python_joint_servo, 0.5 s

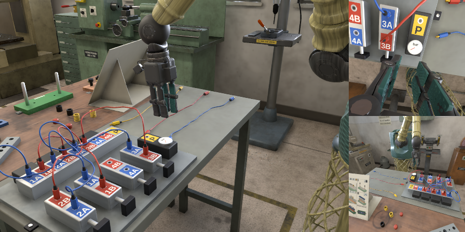R joints 151 1 -39 120 30 -47 19, 535 -491 189, -4 13 -99, -98 -20 1, 32. Torso joints 635. Camera 1036 171 548, -57 -71 -42, -77 63 -1
arm.servo_j([2.636, 0.009, -0.677, 2.086, 0.530, -0.829, 0.336])
arm.gripper.move(0.032)
torso.move(0.635)

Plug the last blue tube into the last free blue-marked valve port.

arm.servo_j([2.639, 0.208, -0.761, 2.031, 0.605, -1.012, 0.394])
